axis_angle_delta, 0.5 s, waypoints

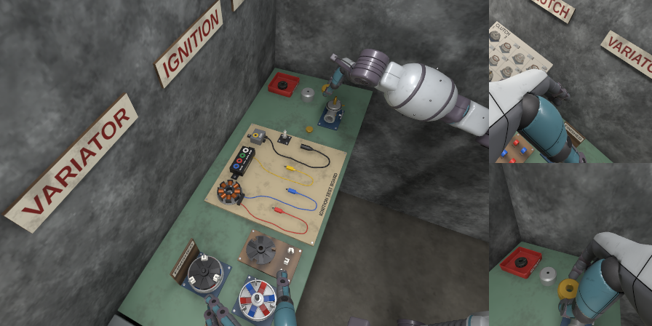R 456 -773 165, 42 -9 -90, -22 -97 -1, 22, tips 21 29 153, 22 88 154, 9 55 80. L 597 5 315, 47 -75 -46, -86 -52 -3, 119, tips 21 13 152, 30 -130 154, 6 -130 154. Base. Camera 537 133 921, 17 -56 -81, -98 -20 -7

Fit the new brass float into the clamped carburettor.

right position: -3.5 -0.4 -2.1; rotation: 0.06 0.19 -0.98 2.5; gripper: 0.7; thumb: 0.1 0.9 -0.2; index: 0.1 -0.9 -0.2; middle: 0.0 0.0 0.0
left position: 0.0 0.0 0.0; rotation: 0.62 -0.14 0.77 0.1
base: 0.0 0.0 0.0
